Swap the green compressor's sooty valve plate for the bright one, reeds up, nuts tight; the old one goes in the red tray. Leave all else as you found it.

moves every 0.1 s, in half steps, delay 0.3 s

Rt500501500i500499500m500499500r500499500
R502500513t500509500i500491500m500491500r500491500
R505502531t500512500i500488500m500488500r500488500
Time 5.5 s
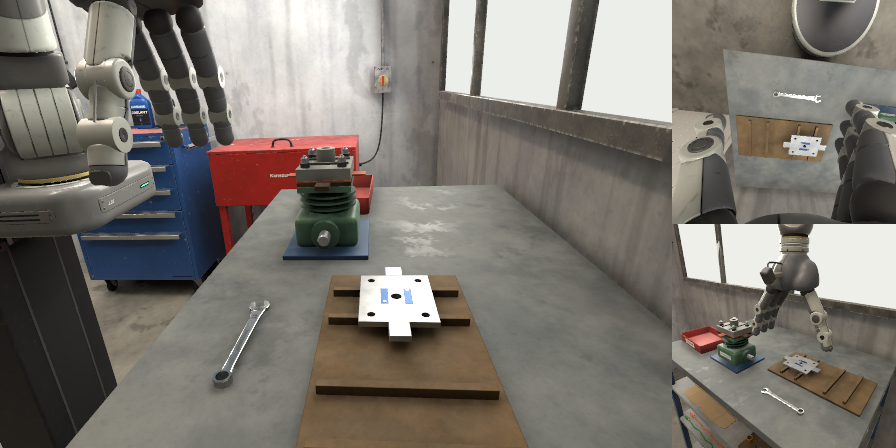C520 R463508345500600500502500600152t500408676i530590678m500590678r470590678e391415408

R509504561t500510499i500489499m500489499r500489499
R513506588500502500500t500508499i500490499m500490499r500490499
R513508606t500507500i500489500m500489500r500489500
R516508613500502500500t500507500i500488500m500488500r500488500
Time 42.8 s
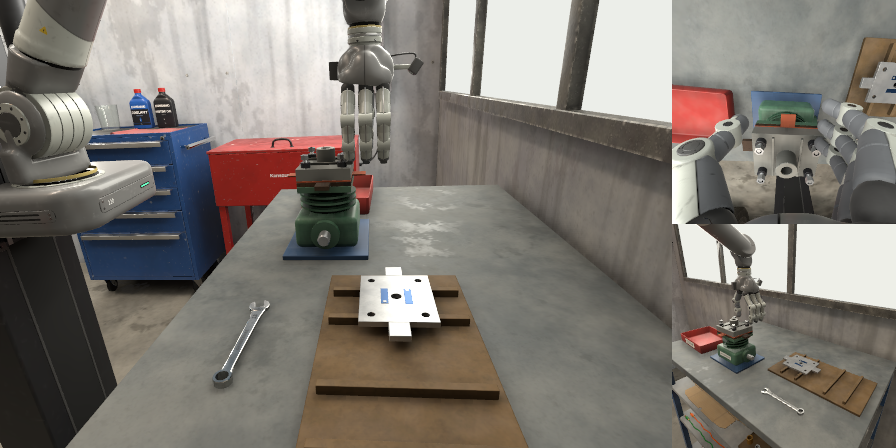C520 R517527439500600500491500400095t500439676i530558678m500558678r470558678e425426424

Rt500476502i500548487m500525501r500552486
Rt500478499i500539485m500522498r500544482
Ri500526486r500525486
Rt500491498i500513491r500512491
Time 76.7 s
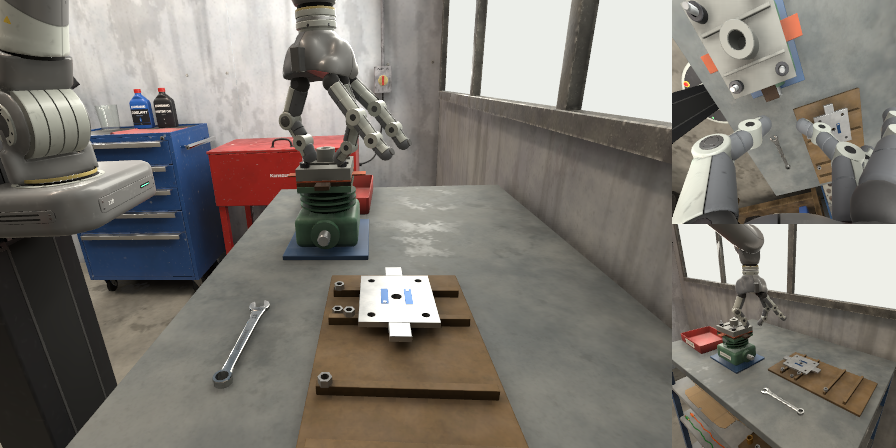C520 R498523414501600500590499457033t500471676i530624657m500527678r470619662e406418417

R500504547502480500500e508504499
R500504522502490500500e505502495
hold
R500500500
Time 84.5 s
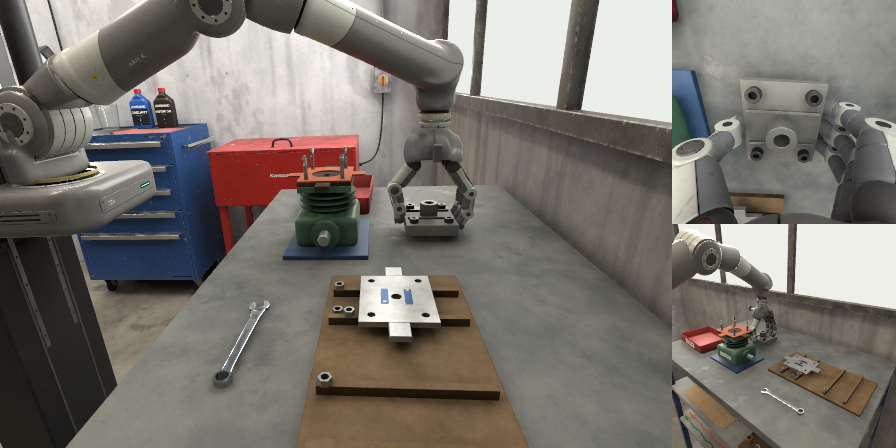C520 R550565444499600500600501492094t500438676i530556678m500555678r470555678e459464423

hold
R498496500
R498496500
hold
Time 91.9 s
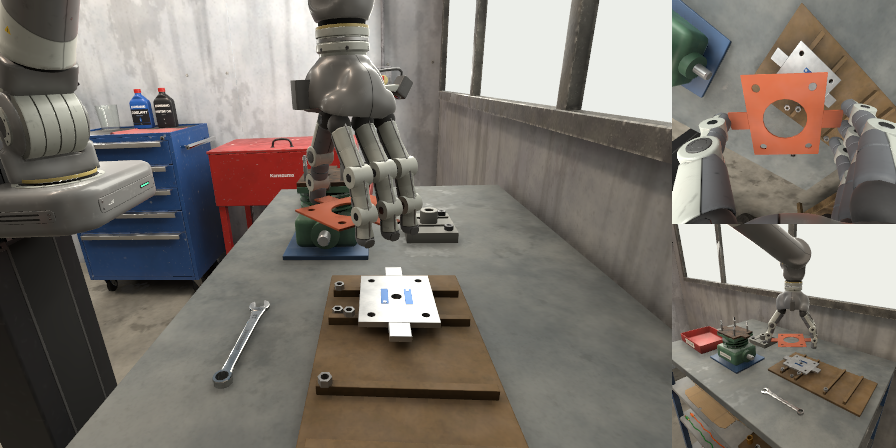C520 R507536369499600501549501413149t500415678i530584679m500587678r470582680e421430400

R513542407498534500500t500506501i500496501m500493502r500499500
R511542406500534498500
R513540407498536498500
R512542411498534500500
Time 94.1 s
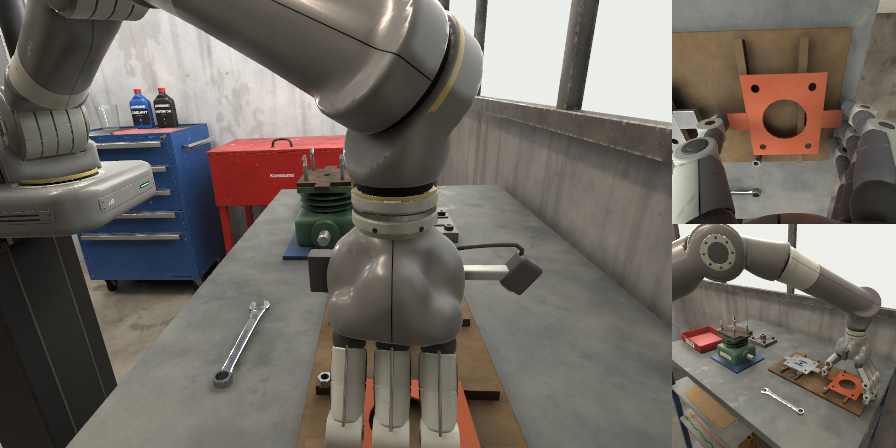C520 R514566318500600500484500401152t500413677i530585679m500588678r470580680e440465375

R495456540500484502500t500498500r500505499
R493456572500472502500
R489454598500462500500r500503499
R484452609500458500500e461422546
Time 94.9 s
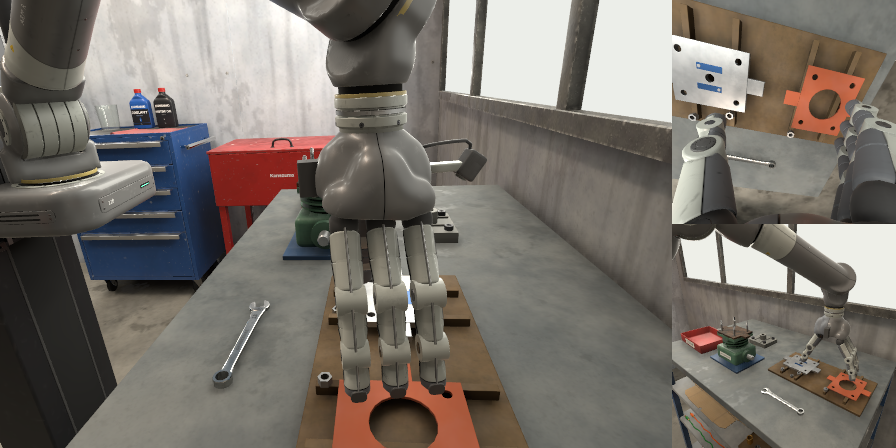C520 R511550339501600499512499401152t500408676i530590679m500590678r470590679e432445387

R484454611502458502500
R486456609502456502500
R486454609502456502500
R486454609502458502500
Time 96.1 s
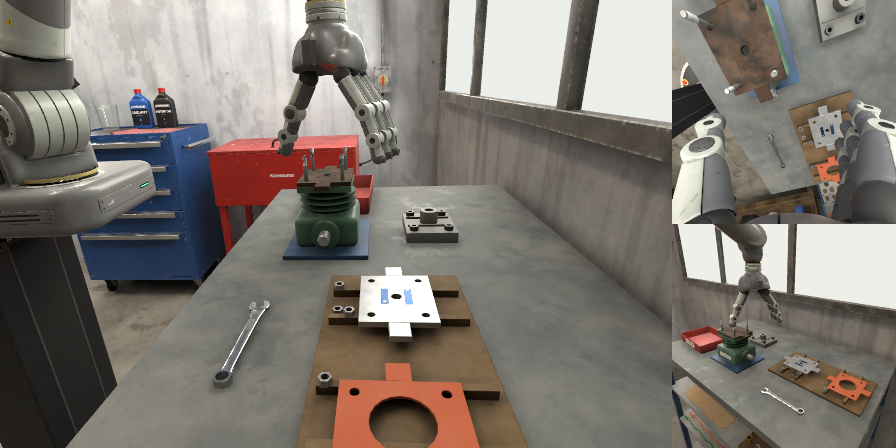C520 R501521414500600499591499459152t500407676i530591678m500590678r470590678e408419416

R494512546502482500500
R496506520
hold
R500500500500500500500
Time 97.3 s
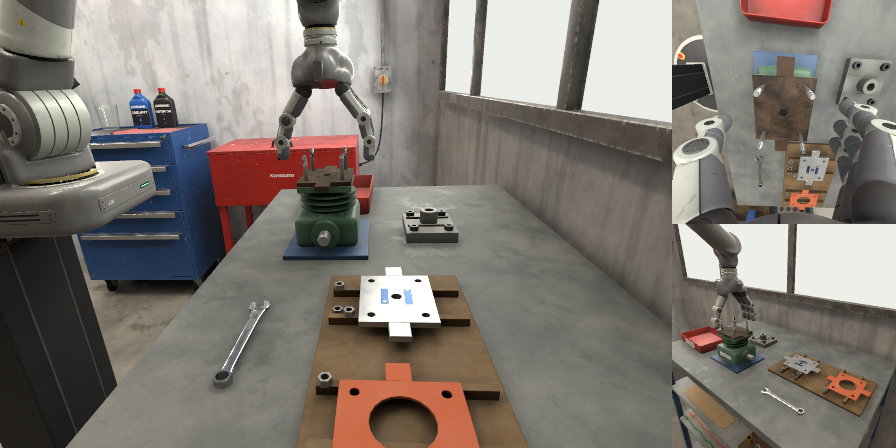C520 R498528439500600500600500492138t500417677i530579678m500579678r470580679e410419421

R500528500t500501500i500499500m500499500r500499500
R500524500i500496500m500496500r500497500
R500514500t500503499i500498500m500498500r500499500
R500504498t500502500m500499500
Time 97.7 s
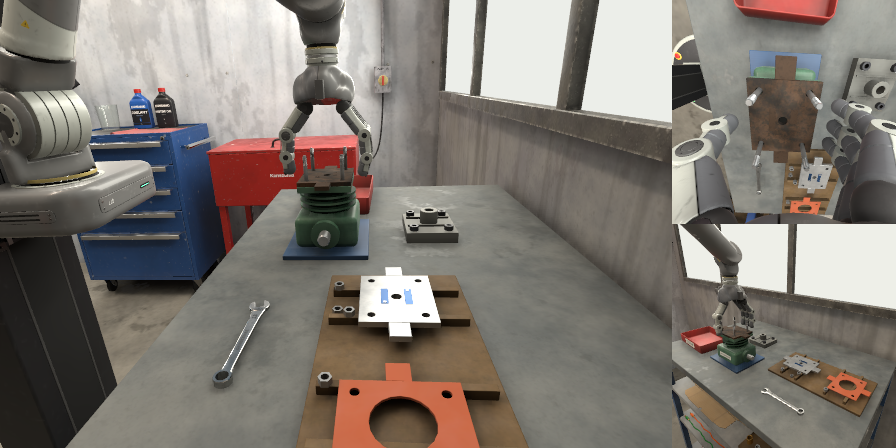C520 R498534439500600500600500492123t500424676i530570678m500571678r470570678e413420420

Rt500506500i500497500m500498500r500497500
Rt500501500i500499500m500499500r500499500
Rt500503500i500497500m500497500r500497500
Rt500510500i500489500m500490500r500490500
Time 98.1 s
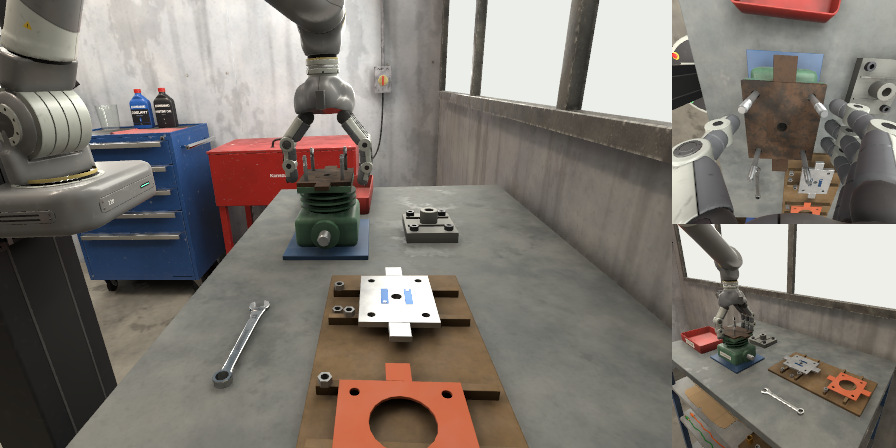C520 R498539439500600500600500492117t500427676i530568678m500568678r470568678e414421420

Rt500512500i500488500m500488500r500488500
Rt500510500i500488500m500488500r500488500
Rt500501500i500495500m500495500r500495500
Rt500501500i500497500m500498500r500498500
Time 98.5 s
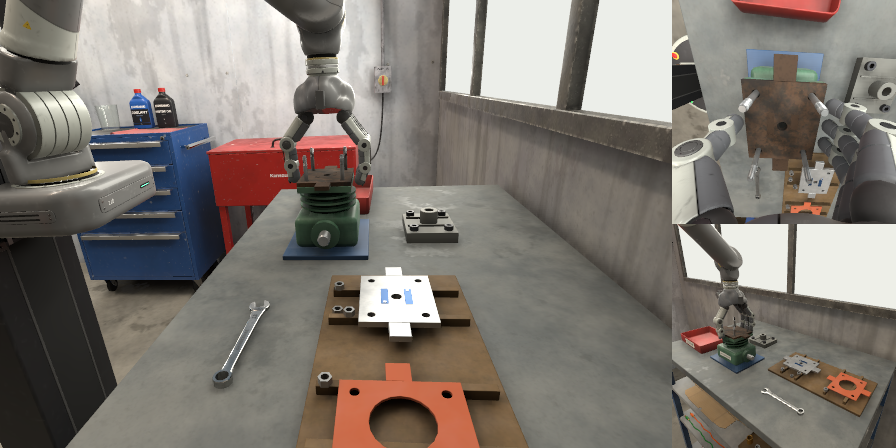C520 R498538439500600500600500492104t500434676i530560678m500561678r470561678e414421420

Rt500513500i500493500m500494500r500494500
Rt500524500i500488500m500489500r500489500
Rt500525499i500487500m500488500r500487500
Rt500528498i500482499m500483499r500483499
hold
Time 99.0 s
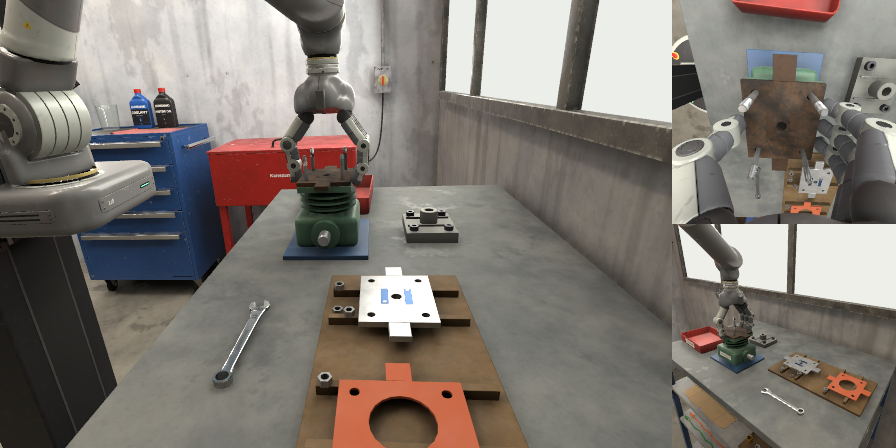C520 R498538439500600500600500492096t500437676i530556678m500556678r470556678e414421420

hold
R500490500
R500482500
R500474500
R500470500
R500466500
R500466500
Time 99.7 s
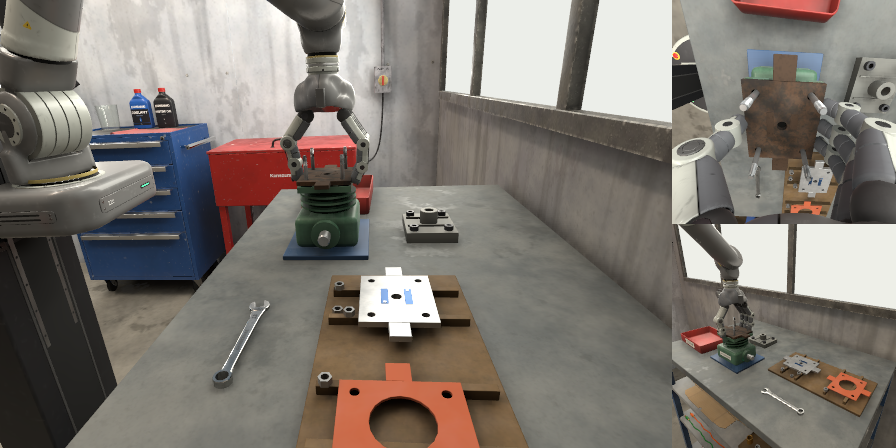C520 R498537439500600500600500492094t500438676i530555678m500555678r470555678e413421420

R500468500
R500472500
R500474500
R498474500
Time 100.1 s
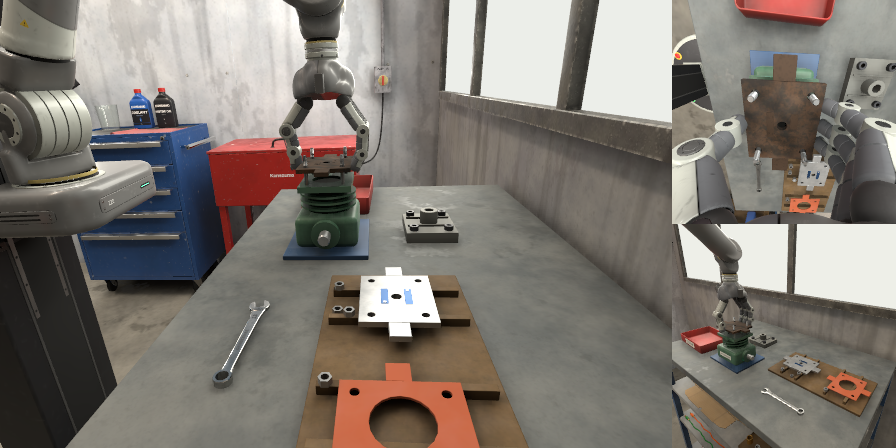C520 R498531439500600500600500492094t500438676i530555678m500555678r470555678e411419421

R498472500
R500472502
R501472514
R502474535e502500502
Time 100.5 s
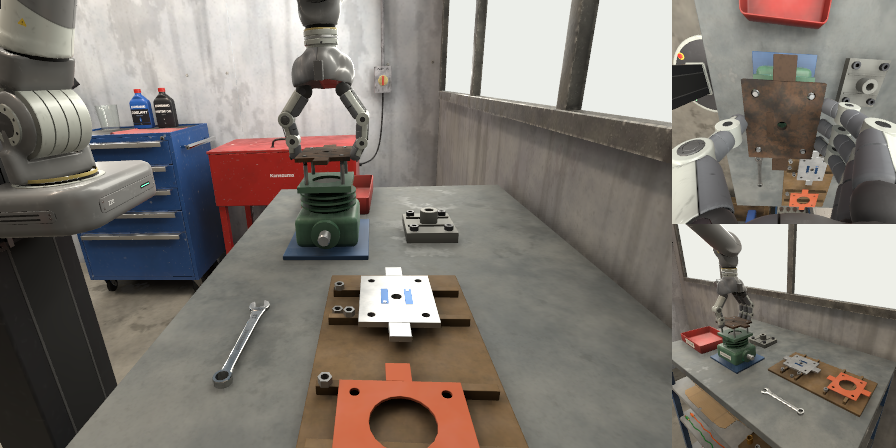C520 R498526439500600500600500492094t500438676i530555678m500555678r470555678e409418422

R504480568
R505492596500502500500
R508498615
R507498621500502500500
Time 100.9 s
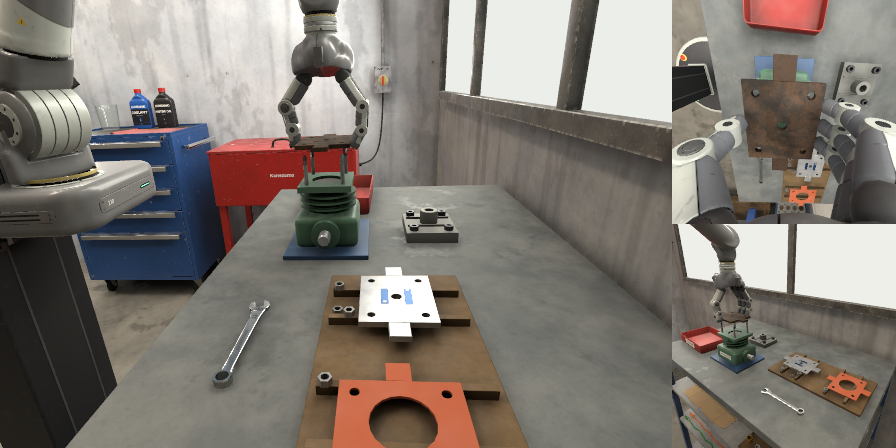C520 R499521443500600500600500492094t500438676i530555678m500555678r470555678e408418422

R506514615
R505534607502502498500
R505560594
R505580582
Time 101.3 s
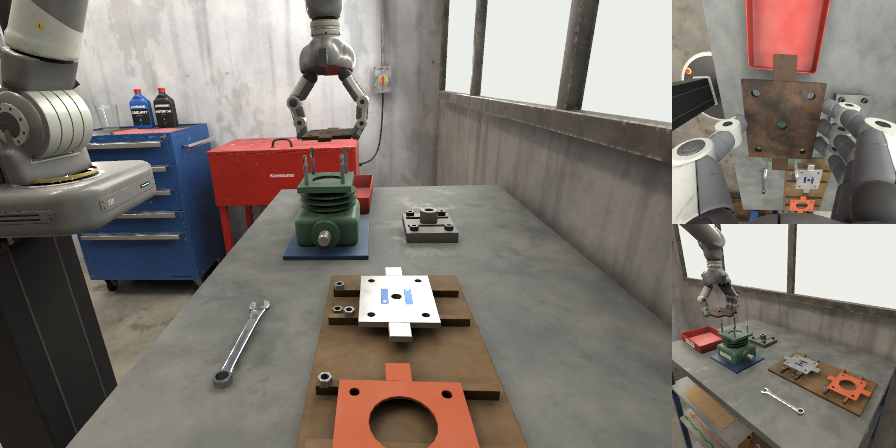C520 R500521466500600499600500490094t500438676i530555678m500555678r470555678e415421428

R505590576500502500500e561544531
R505586576
R506578570
R503566560502500498500
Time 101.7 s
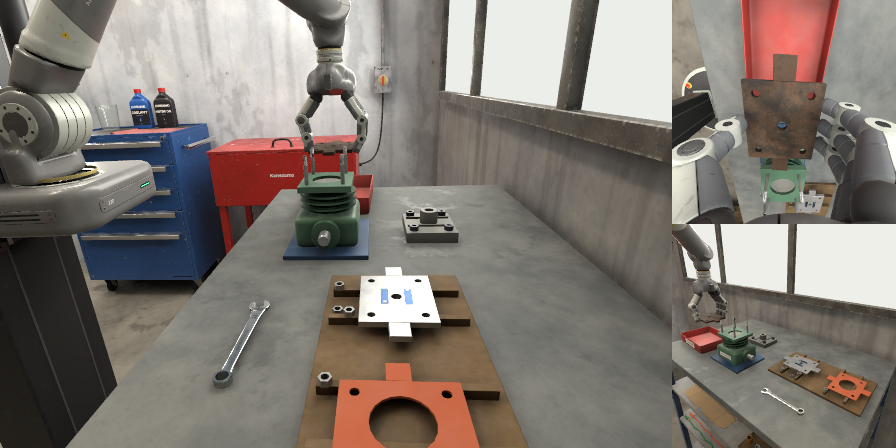C520 R501534488500600500599500489094t500438676i530555678m500555678r470555678e427428436

R503546539
R502526523
R501508508
hold
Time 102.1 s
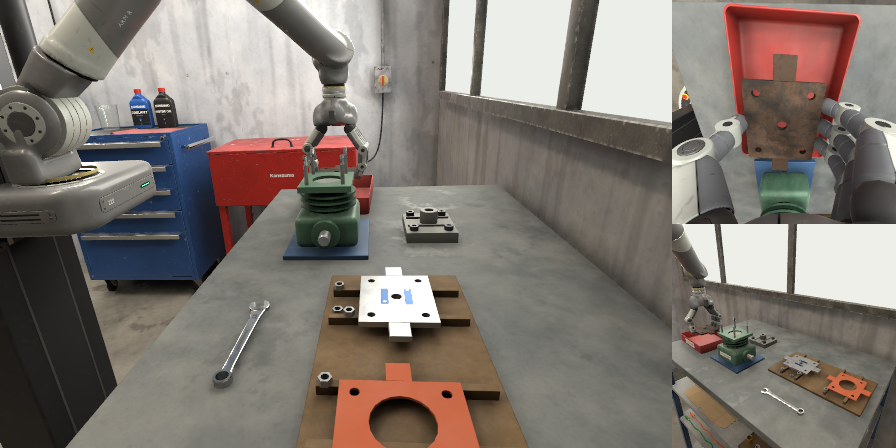C520 R502553504499600499599501488094t500438676i530555678m500555678r470555678e438438445

hold
hold
R500494500
hold
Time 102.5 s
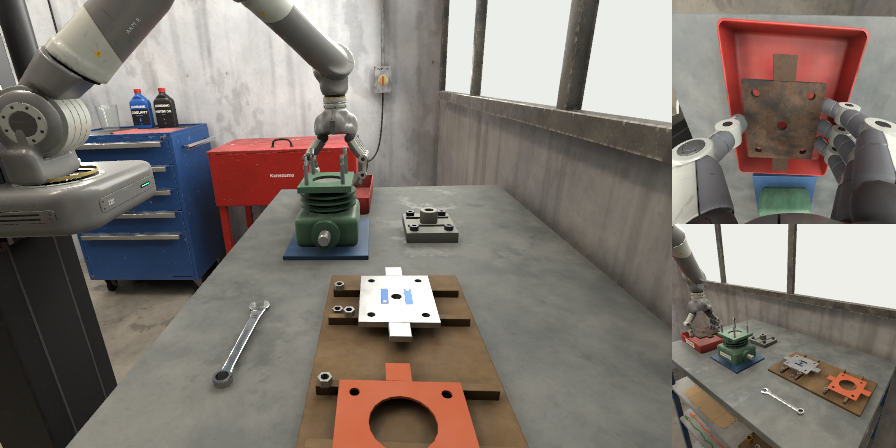C520 R502557508500600500599500488094t500438676i530555678m500555678r470555678e440441447

R500500500
R502510498
R502518498
R500520500
R498520500
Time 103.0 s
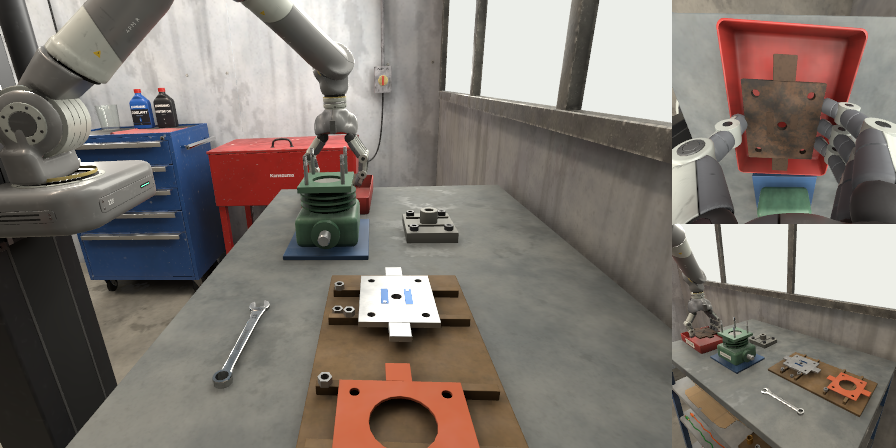C520 R503557508500600500599500488094t500438676i530555678m500555678r470555678e441441447

R498520498
R500520498
R500518500
R498510500
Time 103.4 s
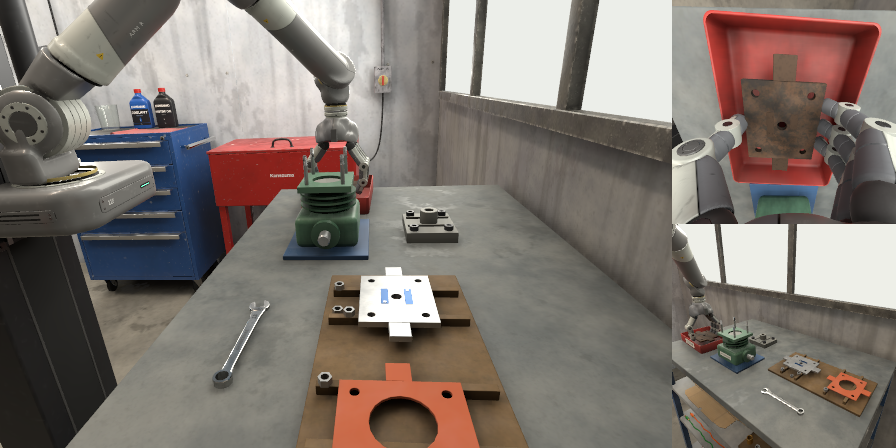C520 R503563508500600500599500488094t500438676i530555678m500555678r470555678e443443448

R498502500
hold
hold
R500500500t500514500i500491500m500492500r500491500
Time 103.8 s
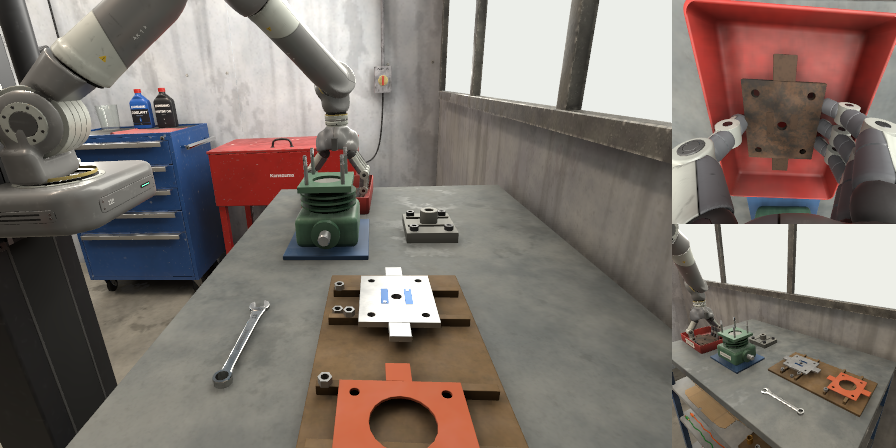C520 R503568508500600500599500488094t500438676i530555678m500555678r470555678e444445448

Rt500501500i500500501m500500501r500500501
Rt500499500i500502500m500502500r500502500
R498496498t500498500i500503500m500503500r500503500
R498480498t500496500i500504500m500504500r500504500
R498462500t500496500i500503500
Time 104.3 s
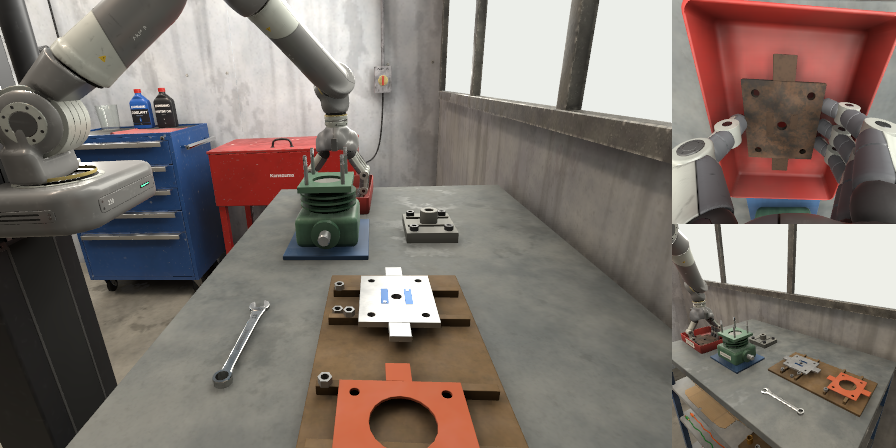C520 R503568508501600500599499488096t500437676i530556678m500556679r470556679e444445449

R500450500t500498500i500504500m500503500r500504500
R501446494t500501500
R503442470500502500500m500502499e479474472
R509438441
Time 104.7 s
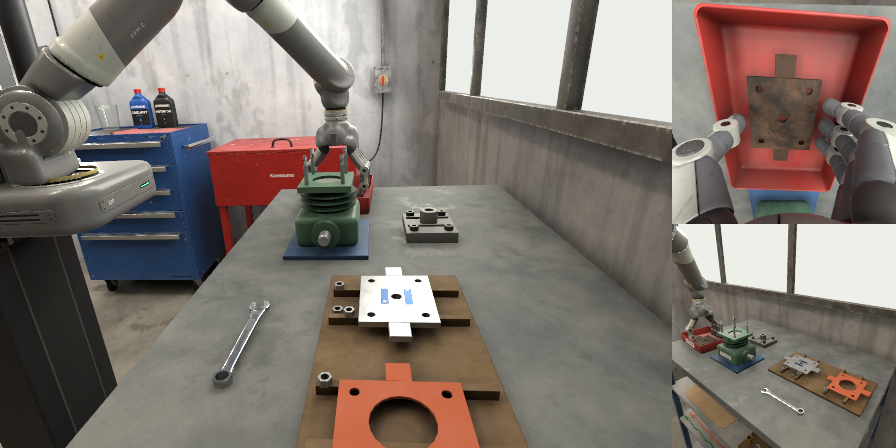C520 R503563507500600500599500488102t500434676i530559679m500559679r470559679e442443448

R511436415
R511434402
R512434399500502502500
R515434397
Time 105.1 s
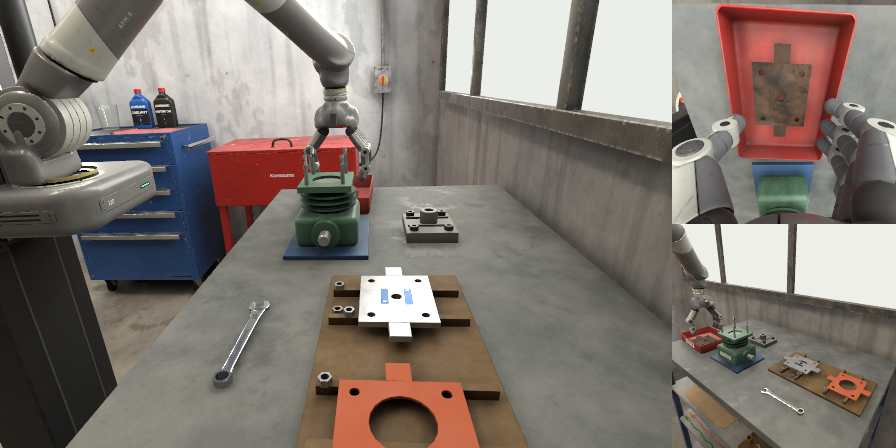C520 R504551501501600500599499487103t500435676i530562679m500561678r470562679e437437442

R515434397
R512434399498502500500
R515438395
R516448391500502502500
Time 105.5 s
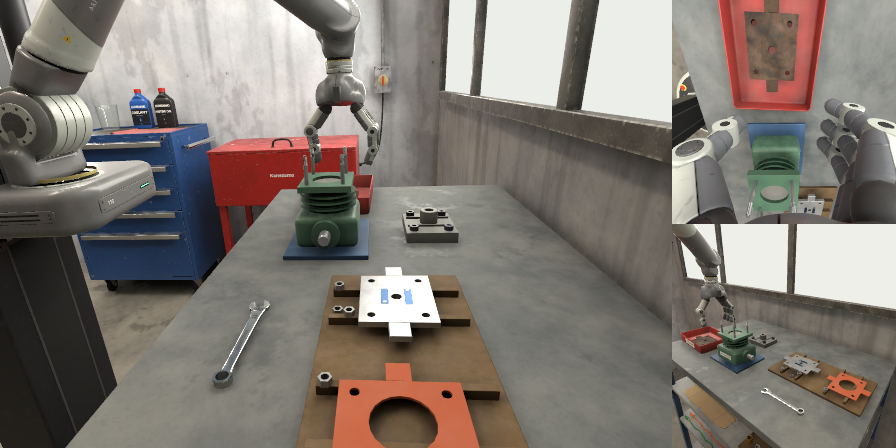C520 R507536478500600501599500486104t500435676i530562679m500562678r470562679e428429431

R517466385500502502500e487494461
R515482381
R516492379500502502500
R515500381500504502500
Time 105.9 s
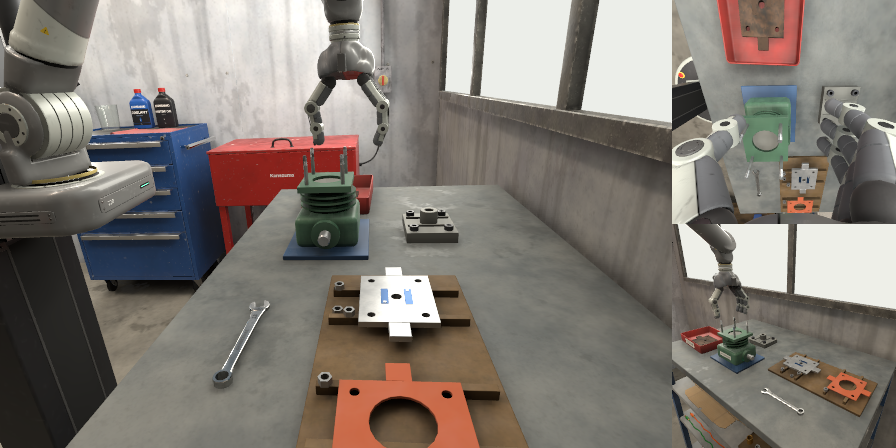C520 R510522455501600501599499485104t500435676i530562679m500562678r470562679e420424424

R515518383498504500500
R516534387
R515552393
R514566399500502500500
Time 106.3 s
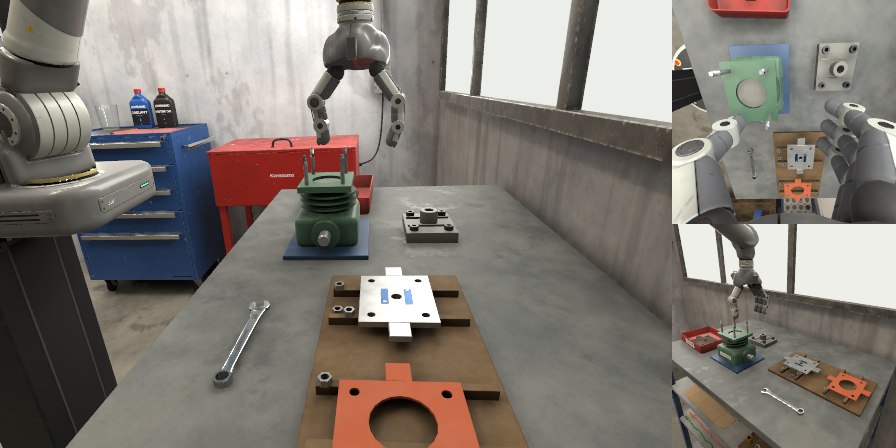C520 R513520431500600501599500484104t500435676i530562679m500562678r470562679e419424416

R512570401
R512570401498502500500e526536448
R512570401
R514570401
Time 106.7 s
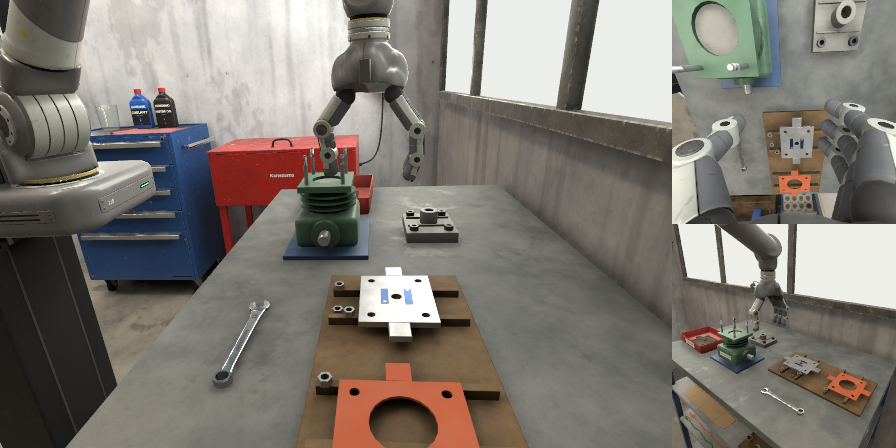C520 R517531404500600501598500482104t500435676i530562679m500562678r470562679e424429407

R513566405498502498500
R511560415
R507546436
R505528460
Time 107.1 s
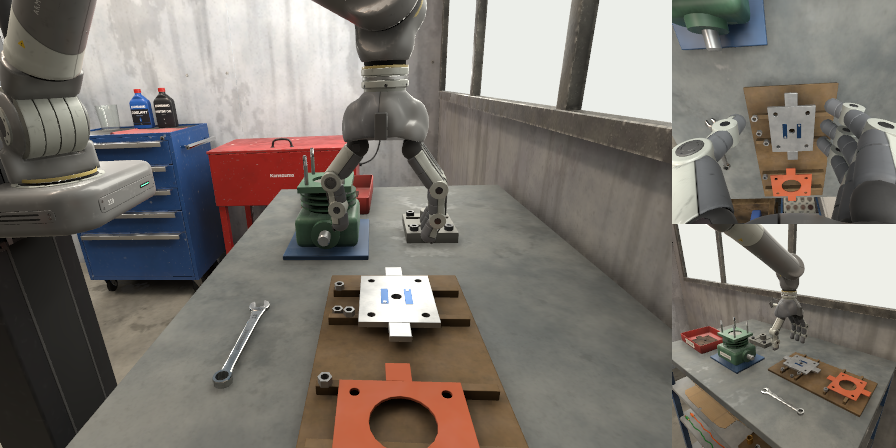C520 R520547381499600500598501481104t500435676i530562679m500562678r470562679e431439395

R503512482
hold
R498500500500502500500
hold
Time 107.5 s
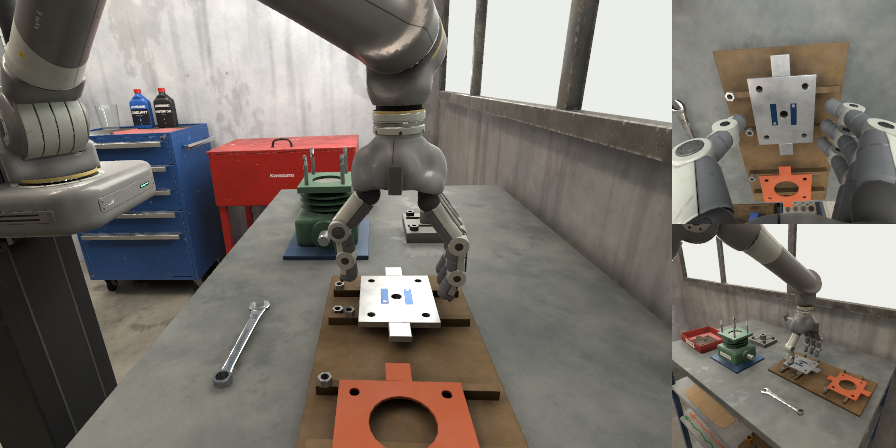C520 R522557367500600500598500481104t500435676i530562679m500562678r470562679e435447388

hold
Rt500496501i500504500m500504501r500510500
Rt500489502i500514501m500512502r500532496
Rt500480502i500521501m500517502r500544490
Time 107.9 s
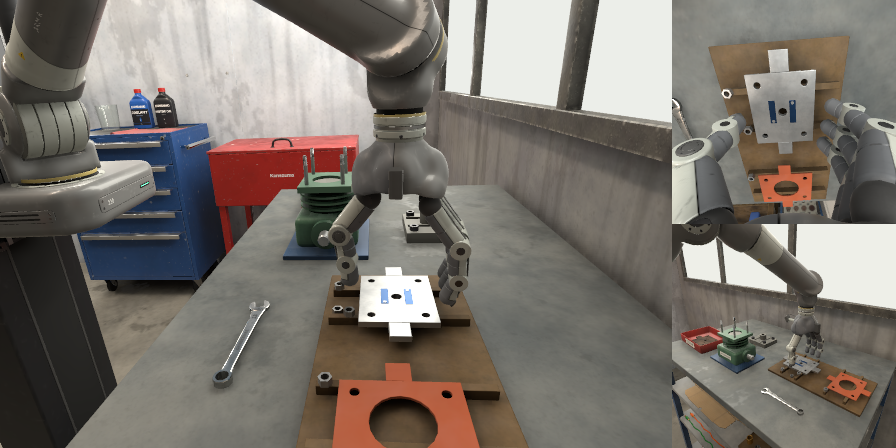C520 R522558366500600500598500480104t500435676i530562679m500562678r470562679e435447388

Rt500477499i500518500m500518500r500540486
Rt500484498i500513499m500513499r500531483
Ri500508498m500510498r500519487
Rt500496499m500506499r500510492
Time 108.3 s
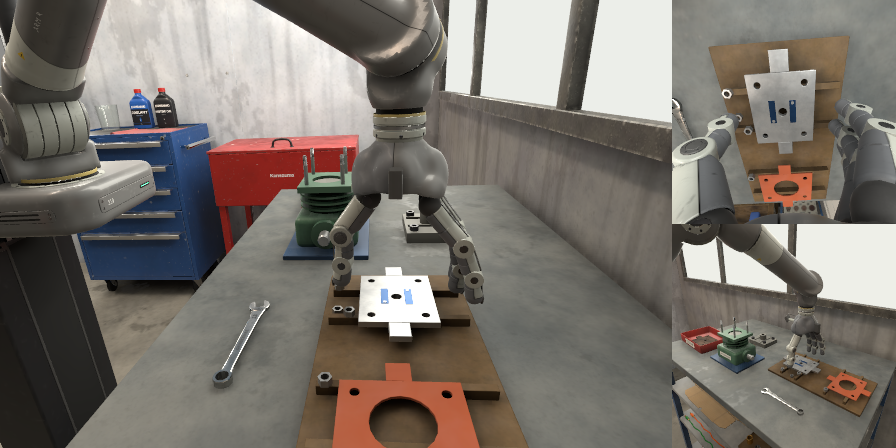C520 R522558366500600500598500480127t500424678i530576680m500574680r470592676e435447388

hold
Rt500503500i500496500m500496500
R500510500t500512500i500487500m500488500
R500522498i500488500m500489500
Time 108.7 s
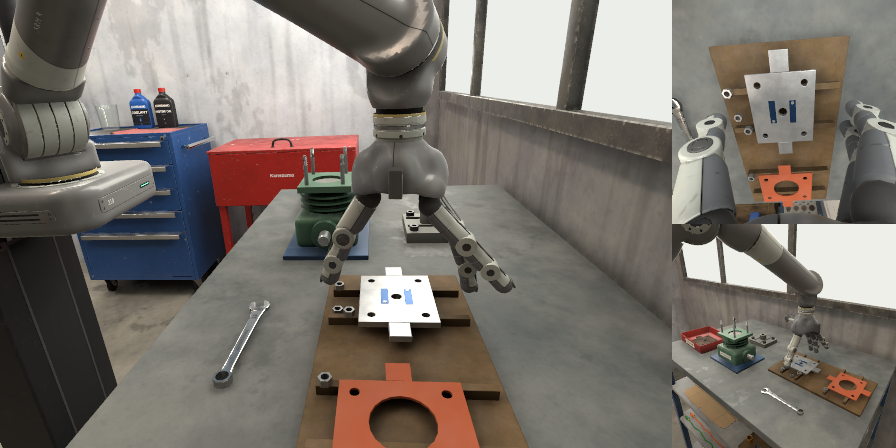C520 R522558366500600500598500480152t500408676i530590678m500590678r470624658e435447388

R500526498t500509499i500489500m500489500
R500526500t500508499i500490500m500489500
R500524500t500507499i500495500m500496499
R500520500t500507500i500496500m500496500
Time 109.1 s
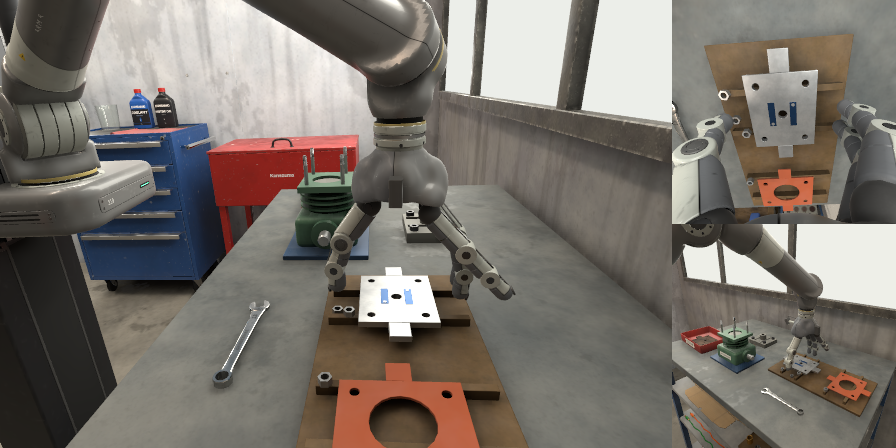C520 R522561366500600500598500480137t500418677i530577678m500578678r470624658e436448387

R500512500t500498500i500497500
Rt500506502i500490501m500490501r500498502
Rt500503500i500499500m500498500r500501499
Rt500505500i500498500m500498500r500500499
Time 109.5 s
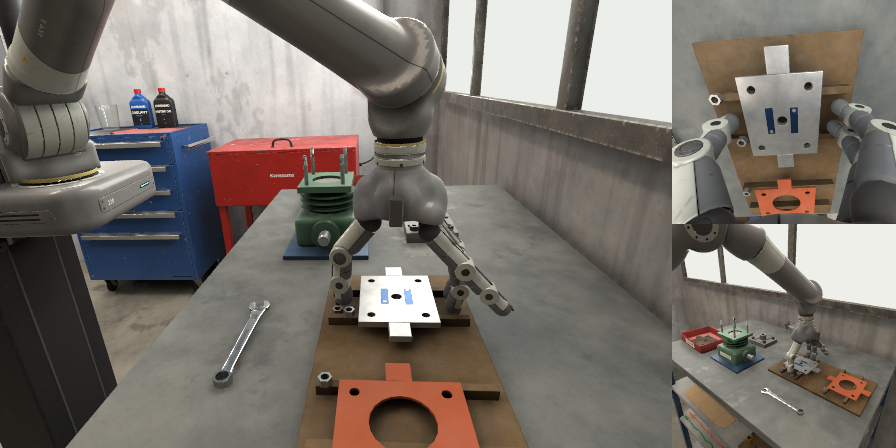C520 R522566366500600500598500480121t500426676i530570678m500571678r470624658e437450387

Rt500500498i500504499m500503499r500501499
Rt500500499r500503497
Rr500503497
Ri500501500m500501500r500504496
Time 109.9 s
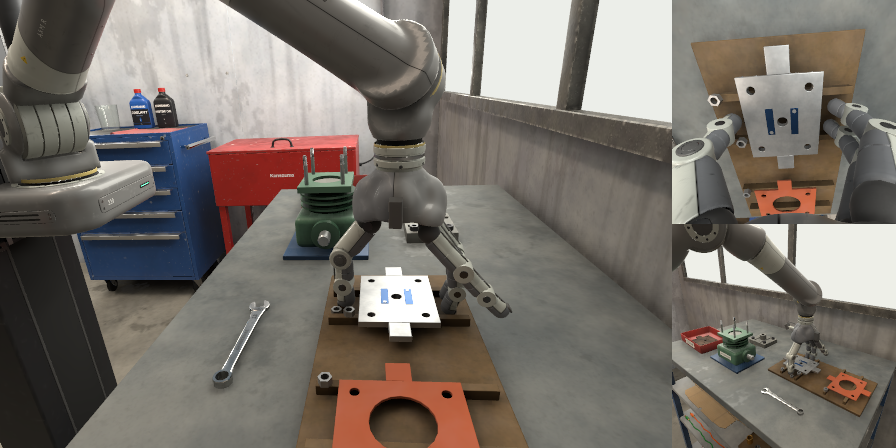C520 R522566366500600500598500480114t500429677i530566678m500566679r470622660e437450387

hold
Rt500504500i500496500m500496500r500503497
Rt500513500i500487500m500488500
Rt500512500i500487500m500488500
Ri500487500m500488500r500504496
Rt500494500i500494500m500499500
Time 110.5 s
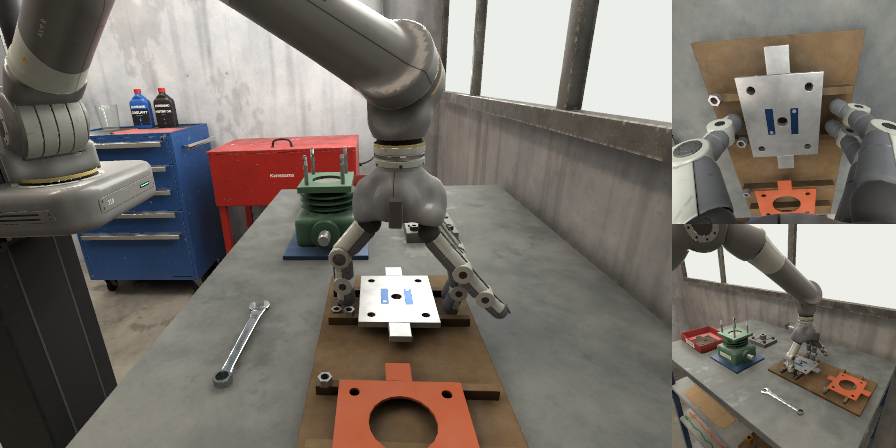C520 R522566366500600500598500480115t500430676i530568678m500568678r470621660e437450387

Rt500495500i500499500m500499500
Rt500506500i500494500m500493500r500503497
Rt500519500i500486499m500484499r500499500
Rt500527499i500479498m500478499r500496503
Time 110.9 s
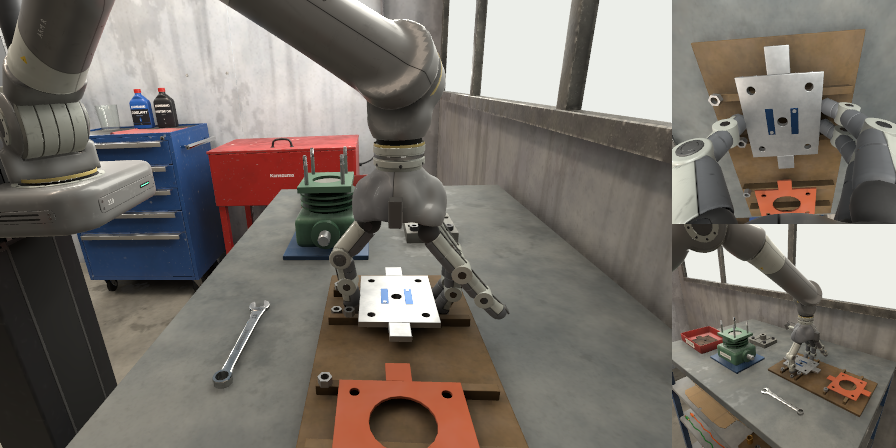C520 R522566366500600500598500480099t500436676i530554678m500558678r470620661e437450387

Rr500495504
Rt500529497i500476497m500475497r500496503
Ri500477497r500497502
hold
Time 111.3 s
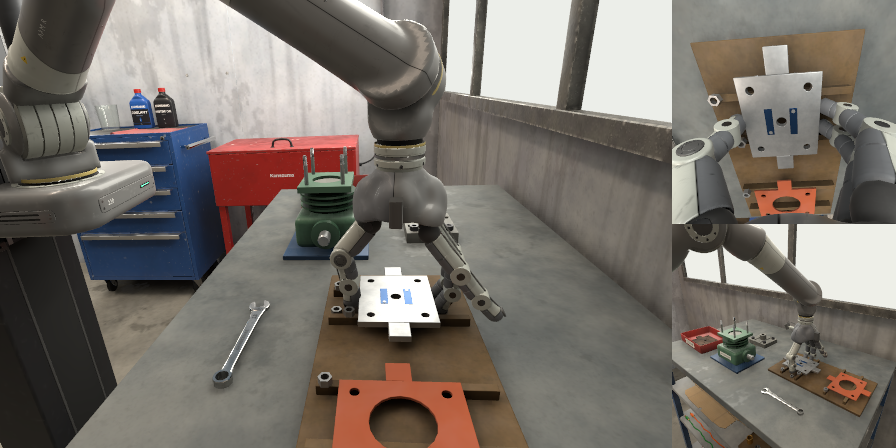C520 R522566366500600500598500480095t500437676i530552678m500556678r470615665e437450387

Rr500499500
hold
R500498500
R500488500
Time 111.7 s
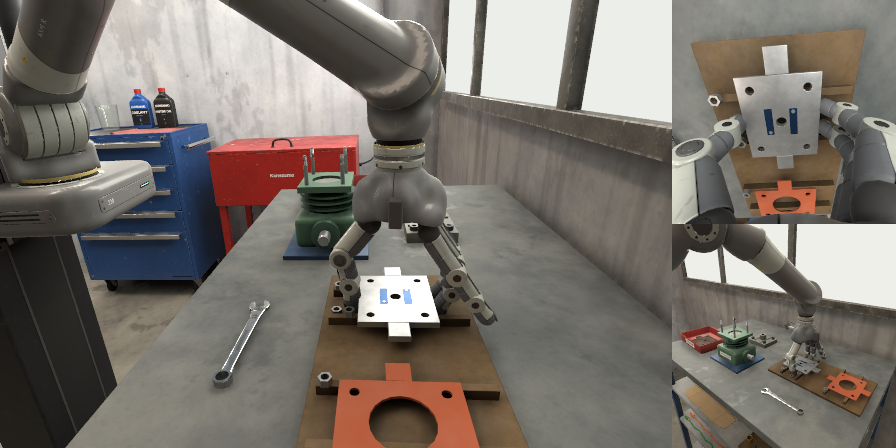C520 R522566366500600500598500480094t500438676i530552678m500555678r470607671e437450387

R500474500
R499456506
R495444515
R487426536
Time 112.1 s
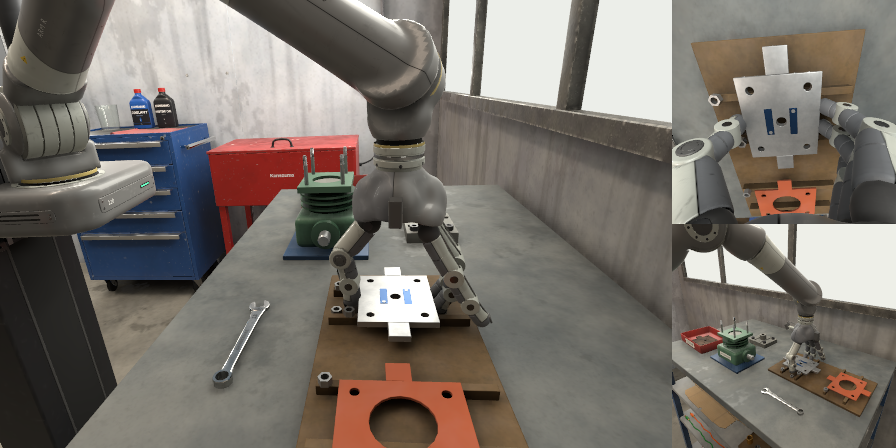C520 R522566366500600500598500480094t500438676i530552678m500555678r470602674e437450387

R482416554
R478408565e461448534
R477408569
R477406569
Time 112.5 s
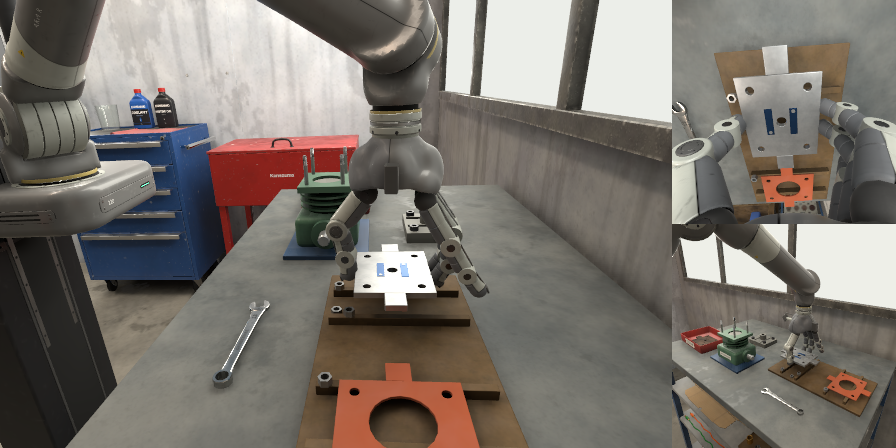C520 R521555369500600500598500480094t500438676i530552678m500555678r470602674e433443390

R477406573
R474418579
R470434586
R468456598
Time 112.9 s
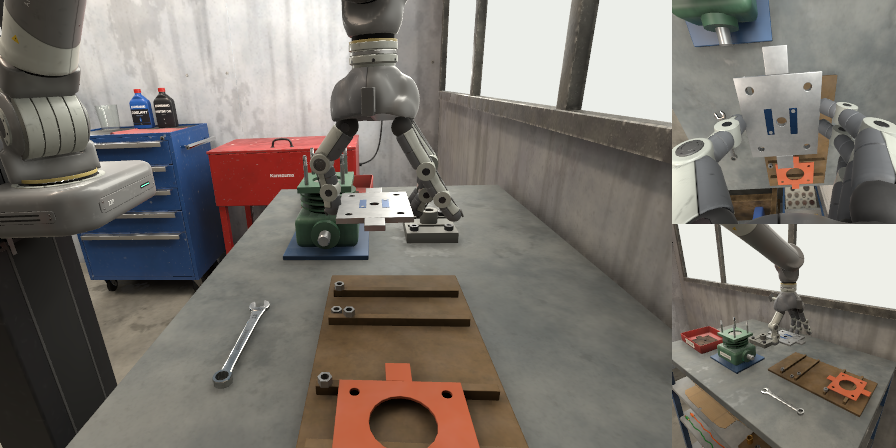C520 R516535384501600500598499480094t500438676i530552678m500555678r470602674e424432399

R465478605
R462494609
R462498607
R466500598
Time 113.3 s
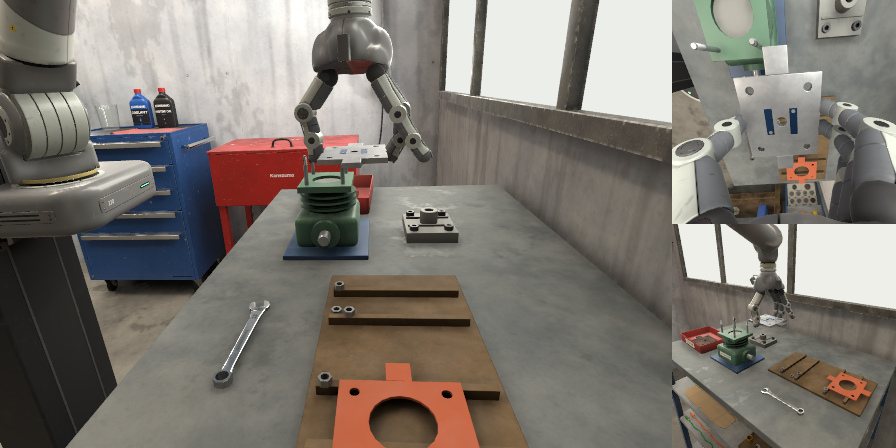C520 R509521403501600499598499480094t500438676i530552678m500555678r470602674e414423410

R473504584
R479506561
R487504538
R493498517
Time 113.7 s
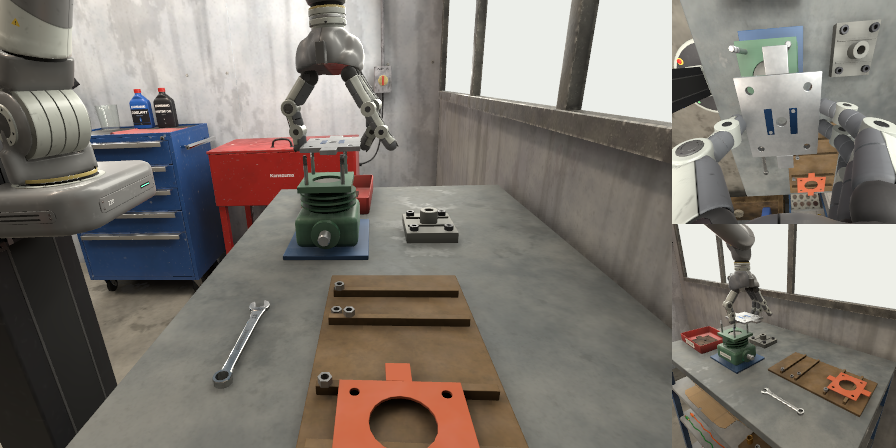C520 R501521427500600499598499480094t500438676i530552678m500555678r470602674e408419418

R497496504
hold
hold
R500498500
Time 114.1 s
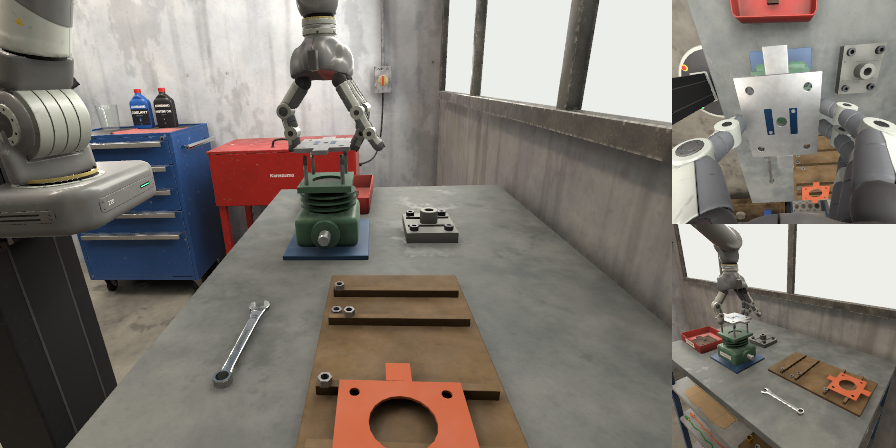C520 R498523437500600499598500480094t500438676i530552678m500555678r470602674e407418421

R500502500
R500506500
R500506500
R500504500e506502491
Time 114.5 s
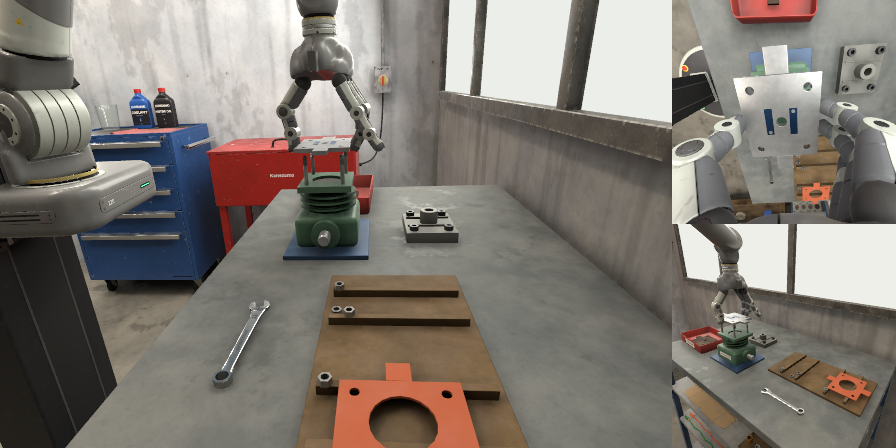C520 R498523437500600500598500480094t500438676i530552678m500555678r470602674e407418421

R500504500
R498504500
R498504500
R500504500
